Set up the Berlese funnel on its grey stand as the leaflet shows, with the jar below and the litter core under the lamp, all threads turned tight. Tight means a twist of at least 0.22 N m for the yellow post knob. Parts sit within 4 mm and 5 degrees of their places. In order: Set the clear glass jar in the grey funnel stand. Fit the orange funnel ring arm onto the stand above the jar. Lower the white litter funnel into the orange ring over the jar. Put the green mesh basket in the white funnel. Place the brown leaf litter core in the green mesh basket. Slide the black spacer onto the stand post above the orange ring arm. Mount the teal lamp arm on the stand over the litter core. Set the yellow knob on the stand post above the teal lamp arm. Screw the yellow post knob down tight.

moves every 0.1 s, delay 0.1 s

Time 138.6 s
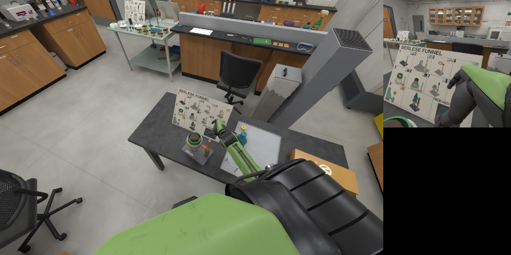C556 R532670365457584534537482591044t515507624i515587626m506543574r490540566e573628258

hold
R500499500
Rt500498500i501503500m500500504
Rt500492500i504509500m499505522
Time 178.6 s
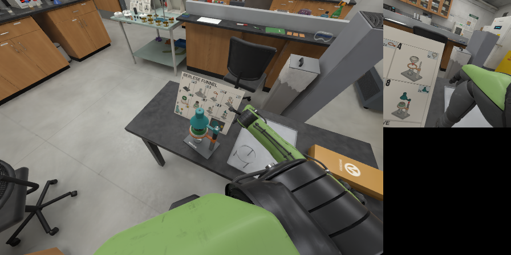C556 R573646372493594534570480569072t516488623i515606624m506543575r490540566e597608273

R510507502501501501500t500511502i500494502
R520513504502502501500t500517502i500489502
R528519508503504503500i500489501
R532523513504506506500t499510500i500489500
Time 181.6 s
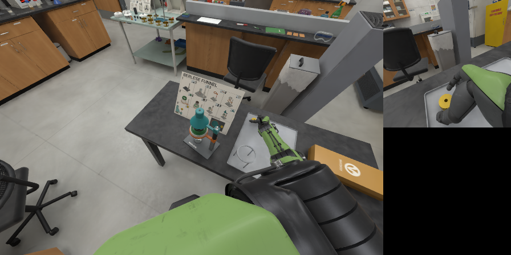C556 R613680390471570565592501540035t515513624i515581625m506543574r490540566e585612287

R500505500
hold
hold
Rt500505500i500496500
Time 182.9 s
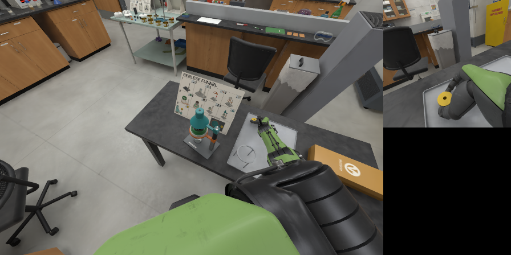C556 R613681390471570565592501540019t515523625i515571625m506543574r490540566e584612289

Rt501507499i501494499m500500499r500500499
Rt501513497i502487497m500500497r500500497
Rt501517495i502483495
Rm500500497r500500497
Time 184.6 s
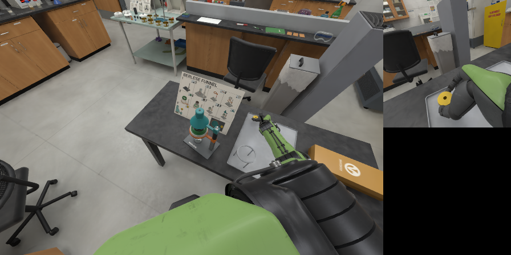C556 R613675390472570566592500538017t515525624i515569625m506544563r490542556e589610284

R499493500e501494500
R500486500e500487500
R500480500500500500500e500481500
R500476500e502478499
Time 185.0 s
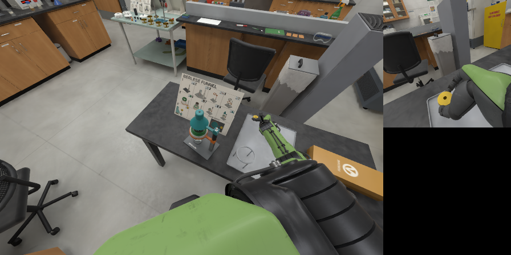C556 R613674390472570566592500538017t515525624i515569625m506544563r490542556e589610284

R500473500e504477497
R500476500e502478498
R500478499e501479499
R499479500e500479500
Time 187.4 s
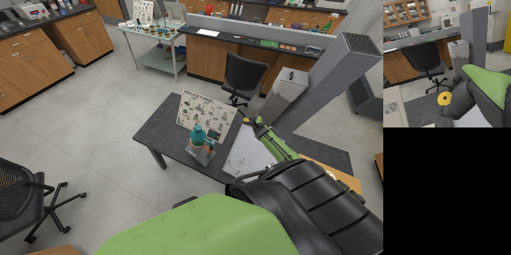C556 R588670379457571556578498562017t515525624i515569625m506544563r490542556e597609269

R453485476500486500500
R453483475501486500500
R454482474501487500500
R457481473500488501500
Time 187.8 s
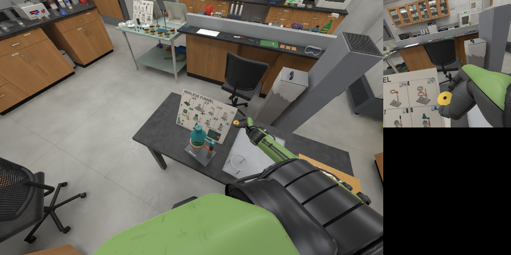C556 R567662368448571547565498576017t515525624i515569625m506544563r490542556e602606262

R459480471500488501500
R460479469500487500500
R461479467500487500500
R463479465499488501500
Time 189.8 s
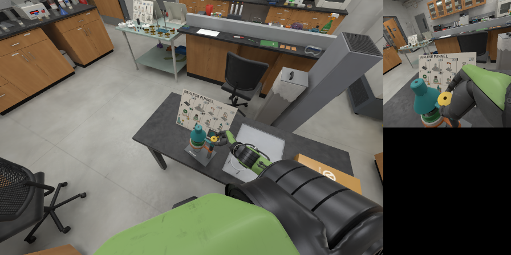C556 R532653334433569526538501593017t514525624i515569625m506545563r489543555e602607243

R500508500500501500500
R499505500
hold
hold
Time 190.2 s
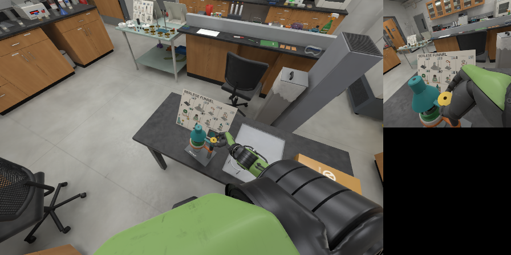C556 R531655334433569527538501592017t514525624i515569625m506545563r489543555e599609241

Rt502513497i502487497
R500500500t501504499i501496499
Rt500499500i500501500
Rt500498500i500502500
Rt500497500i500503500
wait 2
Rt500499500m500499505r500498504
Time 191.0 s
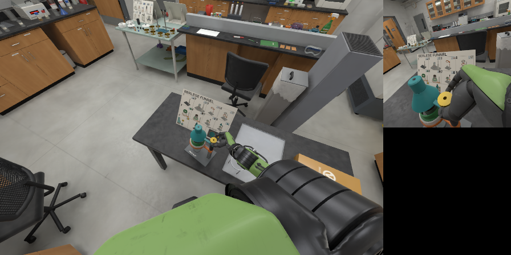C556 R532655334433569527538501592023t514521624i515573625m506545563r489543555e600609241

Rm500498507r501497506
Rm500498507r501498508
Rt501500500m500500506
Rm500500504r500500504
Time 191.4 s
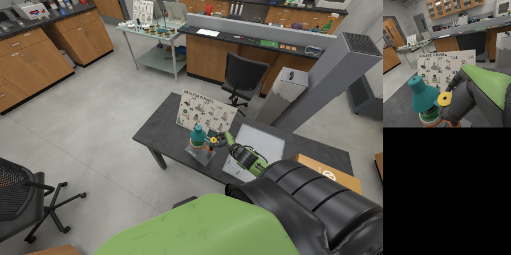C556 R532655334433569527538501592023t514521624i515573625m506543571r490540563e600609241

Rm500500503
Rr500500502
hold
hold
R500500499
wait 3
R507499497498499500500
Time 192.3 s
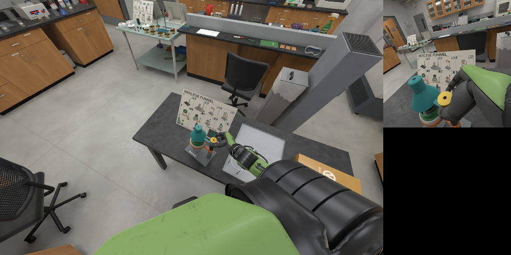C556 R532655334433569527538501592023t515521624i515573625m506543574r490541566e600609241

R514499495496498500500
R511499497497498500500
hold
hold
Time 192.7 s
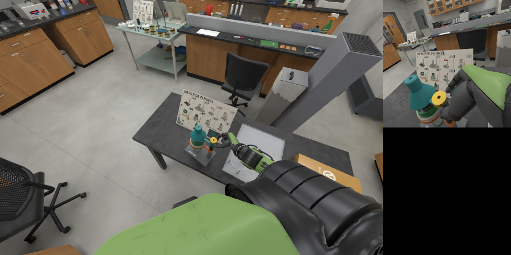C556 R535654332433570523536505593023t515521624i515573625m506543574r490541566e606601245

hold
hold
R503501508501501500500
R505501515502502500500
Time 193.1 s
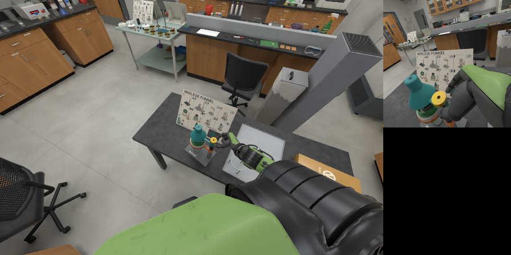C556 R536654333433570523536504593023t515521624i515573625m506543574r490541566e606602245

R495501510503502500500
R483500502503502500500
R480499506503503500500t502505500
R481499512503503500500t503506500
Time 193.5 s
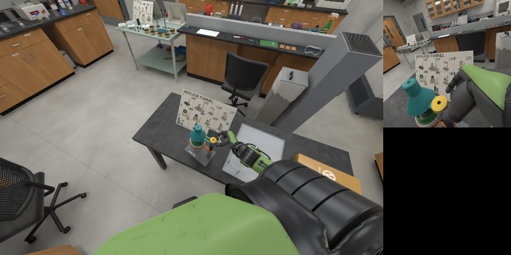C556 R532654337434569529540500592028t513515624i515573625m506543574r490541566e598610243

R483500498501501500500t504508500
R487500481498498500500t503509499
R502499482498498500500t501502500
R515499492498498500500t499499500
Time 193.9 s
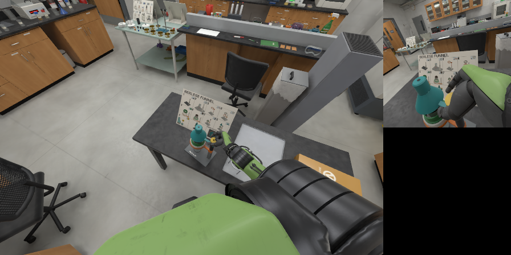C556 R528654332433569528539501592022t516523624i515576626m506543574r490541566e595613238

R519500492496497500500t499497500
R517500491495497500500i500494499
R515501505498499500500i500492499
R511502520503502500500i500492499
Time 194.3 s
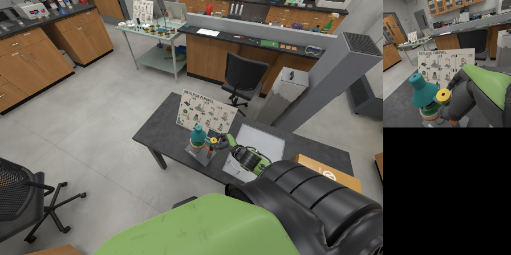C556 R535654331433570522536505593023t515520624i515574625m506543574r490541566e606601244

R497501517504503500500i500498500
R484500506503503500500i500501500
R481500508503503499500t502504500
R483500512503503499500t502505500
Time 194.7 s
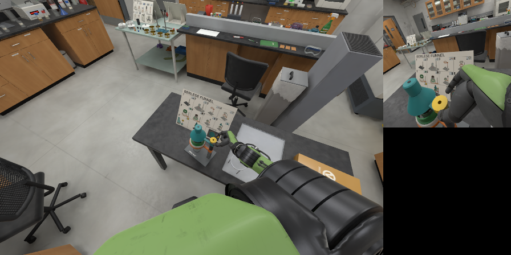C556 R532654336433569528539501592027t513516624i515572625m506543574r490541566e598610243

R483500497501501500500t503507500
R486500481498498500500t502508500
R502499482498498500500t501503500
R516498492498498501500t499500500
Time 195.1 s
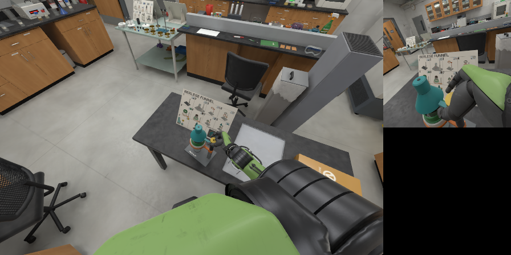C556 R527654333434570528540500592022t516522624i515574625m506543574r490541566e595613237

R520500492496497500500t499498500
R518500491495497500500
R515501505498500500500i500492500
R510502521503502500500i500492500
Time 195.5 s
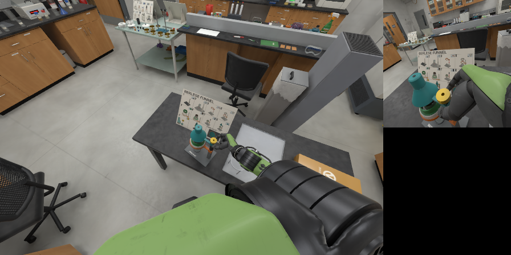C556 R534654330433571522536505593024t515521624i515576625m506543574r490541566e606602244

R497501517504502500500i500498500
R484500506503502500500i500501500
R481500508503503499500t502504500
R482500512503504499500t503506500
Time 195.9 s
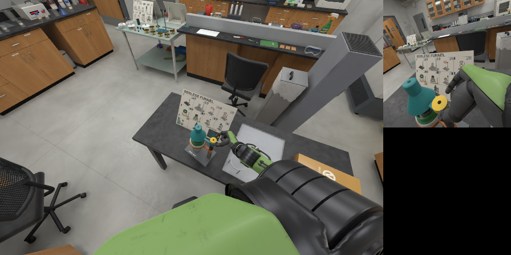C556 R532654336433569528539501592027t513516625i515572625m506543574r490541566e598610243

R483500497500501500500
R487500480498498500500t502509499
R502500482498497500500t500503500
R515499493498498501500t500499500
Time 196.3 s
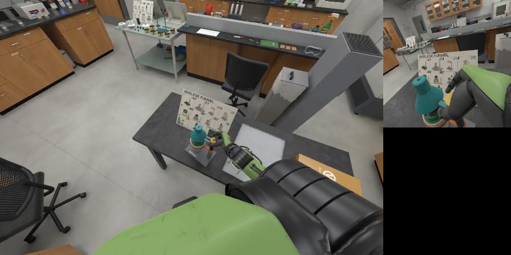C556 R528654332434570528539501592022t516523624i515576626m506543574r490541566e595613237

R520500493496498500500t499498500
R517500491495497500500
R515501505499499500500i499493499
R511502520503502500500t500499500i500492499
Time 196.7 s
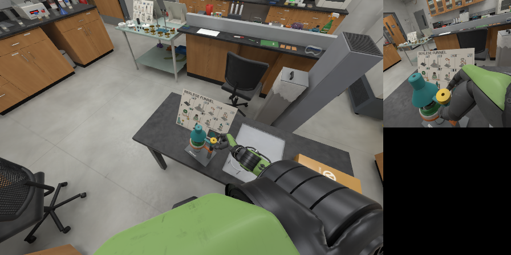C556 R534655330433571522536505593024t515521624i515576626m506543574r490541566e606602243

R497501517504503500500i500498499
R484500506503503500500i500501500
R481500507503503499500t502504500
R483500512503503499500t502506500
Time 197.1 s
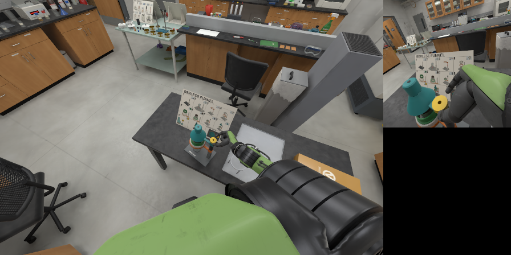C556 R532655337434569529540500592028t513515624i515573625m506543574r490541566e598610243

R483500498501501500500t503507500
R486500481498498500500t502508499
R502499482498498500500t501503500
R516499492498498501500t499499500
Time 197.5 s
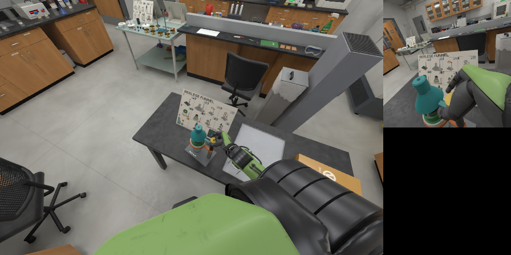C556 R528654332434569528539501592022t516522624i515576626m506543574r490541566e595613237

R520500492496497500500
R517500489495497499500i500494499
R512500497i500492499
R507500507500500500500i500492499
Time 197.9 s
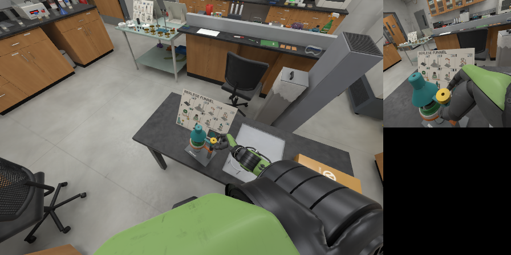C556 R534655329433571522536505593024t515521624i515577625m506543574r490541566e606602242

R502500508501501500500
R500501504i500501500
R500501501500500500500i500502501
hold
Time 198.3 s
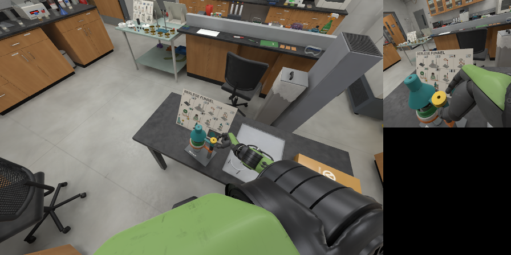C556 R536655332433571523536504593022t515521624i515572625m506543574r490541566e606602244

R501500501
R503500508501501500500
R503500514502502500500
R494500509503502500500
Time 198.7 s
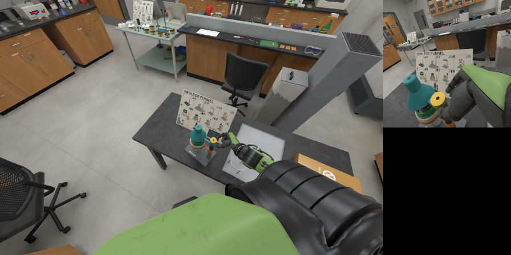C556 R537655336433570525538503593025t514519624i515574626m506543574r490541566e606603246

R484500503503502500500
R481500507503503500500t503505500
R481500512503504500500t503506500
R482501498501501500500t504508500
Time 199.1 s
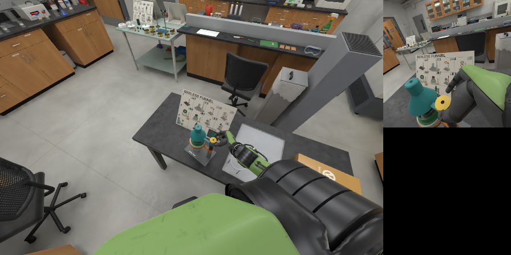C556 R531655338434569530540499591029t513515625i515574626m506543574r490541566e595613242

R487502481498498500500t503509500
R502500482498498500500t501502500
R515499492498498500500t499499500
R519499492496497500500t499497500i500497499
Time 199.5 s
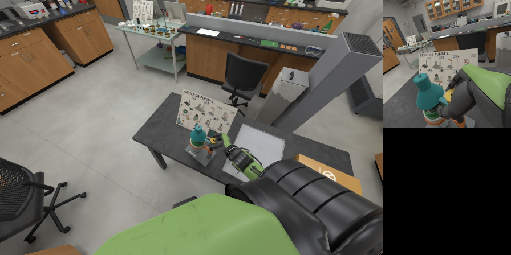C556 R530655332434570527538501592024t516522625i515578626m506543574r490541566e598610239

R517499491495497500500i500494499
R515500505499499500500i500492499
R511501520503501500500i500492499
R498500517504503500500i500498500
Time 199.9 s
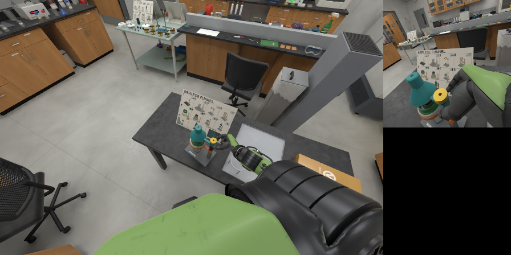C556 R535655333433570523536504593023t515520625i515573625m506543574r490541566e605603245

R484500507503503500500i500501500
R481500507503503500500t502504500
R482500511503504499500t502506499
R483501498501501499500t502507499
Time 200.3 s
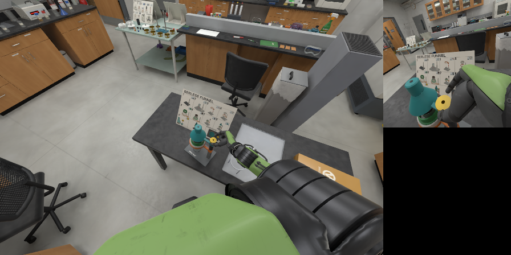C556 R530655338434569530541499591028t514515625i515573625m506543574r490541566e595613242

R486501481498498500500t502508499
R501500482498498501500t501502500
R516499492498498501500t500499500
R521500492496497500500
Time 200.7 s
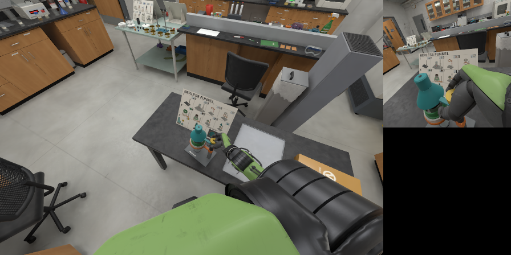C556 R530655332433569527538501592024t516522624i515578626m506543574r490541566e598610239

R518500491495497499500
R515500505499499500500i500492499
R510500520503502500500i500493500
R497500517504503500500i500498500
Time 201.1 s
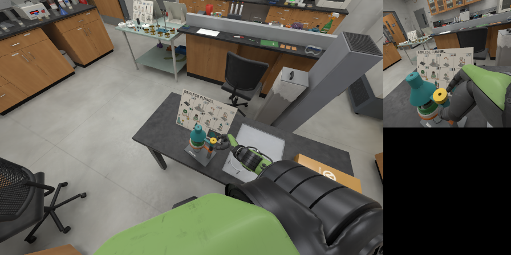C556 R536655333433570523536504593022t515521624i515573625m506543574r490541566e605603245

R484500507503503500500i500501500
R481500508503503500500
R483500511503504499500t502506500
R483501498500501499500
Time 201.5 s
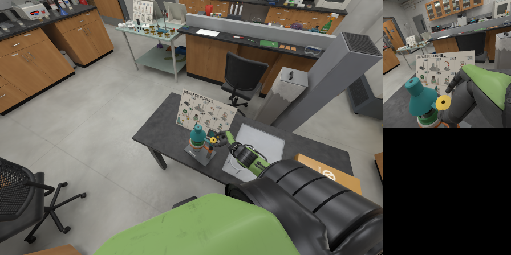C556 R530655338434569530541499591028t514515624i515573625m506543574r490541566e595613242

R486502481498498500500t502508500
R501501482t501503500
R516499492498498501500t500499500
R520499492496497500500
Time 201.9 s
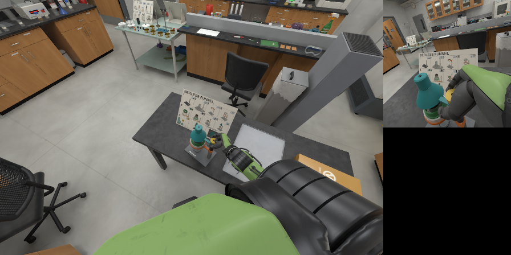C556 R529655332434570527539501592023t516522624i515577626m506543574r490541566e598610239

R518499491495497500500
R515500505499499500500i500492499
R510501520503501500500i500492499
R497500517504503500500i500498500
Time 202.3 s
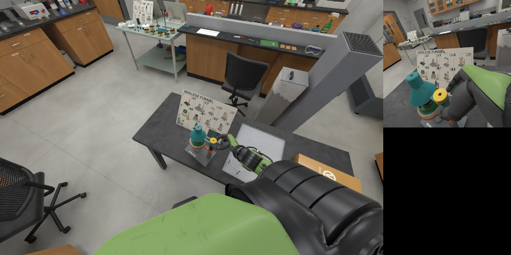C556 R535655333433570524536504593023t515520624i515573625m506543574r490541566e605603245

R485500507503503500500i500501500
R481500508503503499500
R483500511503504499500t503506500i500501500
R483501498500501500500
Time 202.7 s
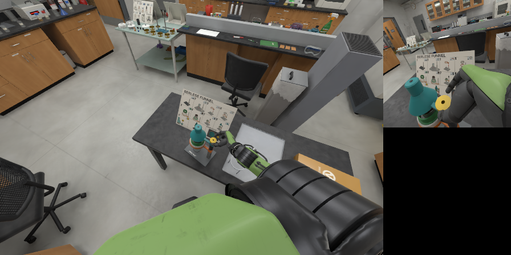C556 R530655338434569530541499591028t514515624i515573625m506543574r490541566e595613242

R486502481498498500500t502508500
R501501482t500503500
R516499492498498501500t500499500
R520499492496497500500t499498500
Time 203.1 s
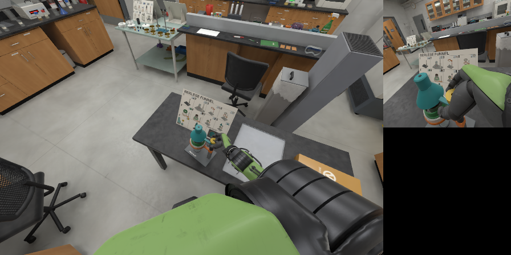C556 R530655332433569527538501592024t516522624i515578626m506543574r490541566e598610239

R517499489495497500500i500494500
R512499497i500492500
R507500507500500500500i500492500
R502500508
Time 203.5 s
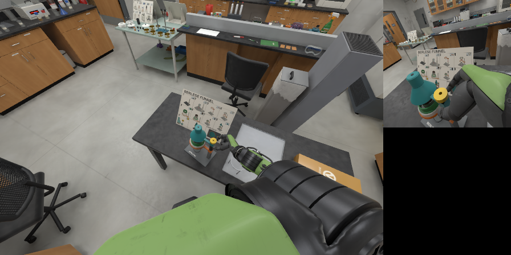C556 R535655331432570522536505593023t515521624i515573626m506543574r490541566e605602243

R500500504i500500499
R500500502500500500500i500502500
hold
R501500501
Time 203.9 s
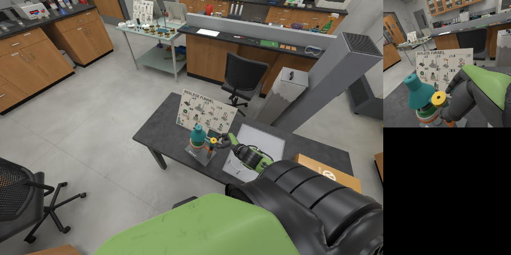C556 R535655332433570523536504593023t515520624i515573625m506543574r490541566e606602244

R503501507501501500500
R503501513502501500500
R494500509503502500500
R484500503503503500500
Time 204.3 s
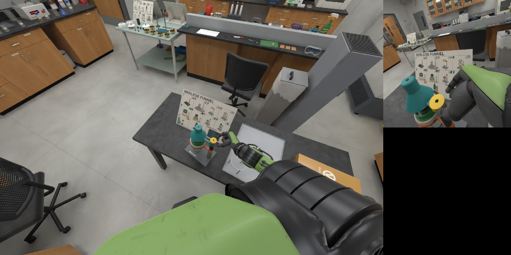C556 R536655336433570525537502593026t514517624i515573626m506543574r490541566e604605245

R480500507503503499500t502505500
R481500512503503499500t503506500
R483500498500501500500t504508500
R488499481498499500500t503508500
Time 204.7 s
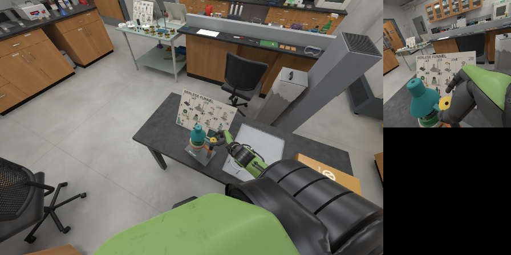C556 R529655338434569531541499591026t514517625i515573626m506543574r490541566e593615240

R503499482498497500500t501502500
R516499492498497501500t499499500
R520499492496498500500t499498500
R517499491495498499500i500494499
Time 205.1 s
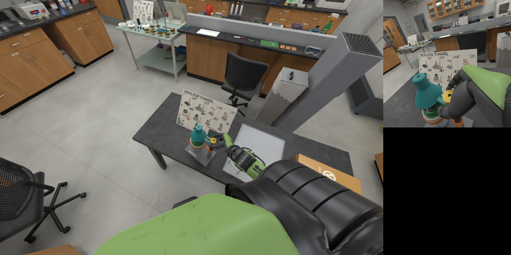C556 R532655331433570524537503593025t516521625i515579626m506543574r490541566e602606240

R514501505499499500500i500493499
R510503520503502501500i500493499
R497502517504503500500i500498500
R484501506503503500500i500501500
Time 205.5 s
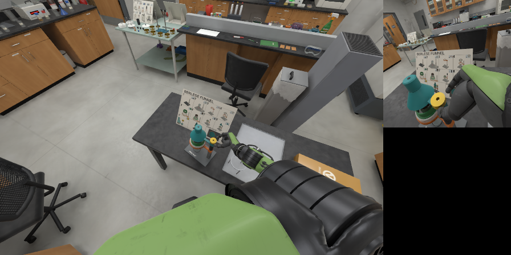C556 R536655336433570525538503593024t514518625i515572625m506543574r490541566e603605245

R481500508503503499500
R482500512503503499500t502505499
R483500498501501500500t503507499
R487500481498498500500t503508499
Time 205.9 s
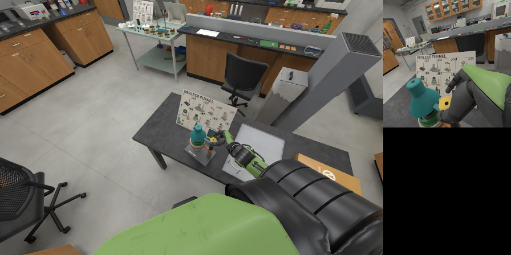C556 R528655337434569530541499591024t515519624i515573625m506543574r490541566e593615240

R502499482498498500500t501503500
R516498492498498500500t499499500
R520499493496497500500
R518500491495497500500i499494499
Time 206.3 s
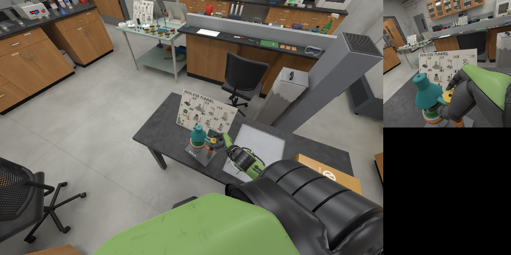C556 R531655332433570526538502593024t516521624i516578626m506543574r490541566e602606241

R515502505498500500500i499492499
R510502520503502500500i500493499
R497501517504502500500i500499500
R484501506503502500500
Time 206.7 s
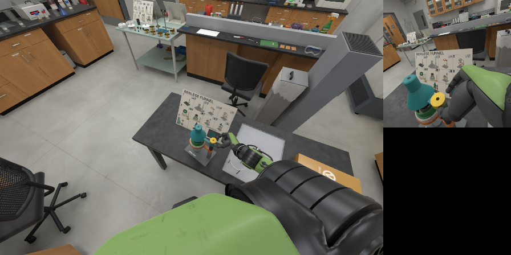C556 R536655336433570525537502593023t514519624i515571625m506543574r490541566e603605245

R481500508503504500500t502503501i500502501
R482499512503504499500t504504501
R482499498501501500500t506507500
R486500481498498500500t505509500
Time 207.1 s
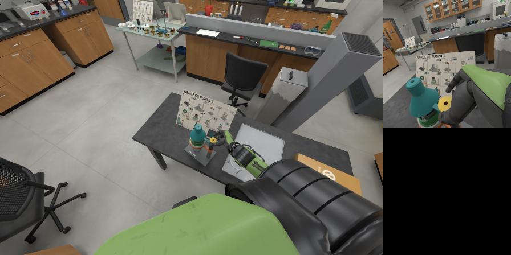C556 R529655338434569531541499591027t513516625i515574626m506543574r490541566e593615240

R501499482498497500500t501503500
R516499492498498500500t499500500
R521500493496498500500i500497499
R519500491495498500500t499499500
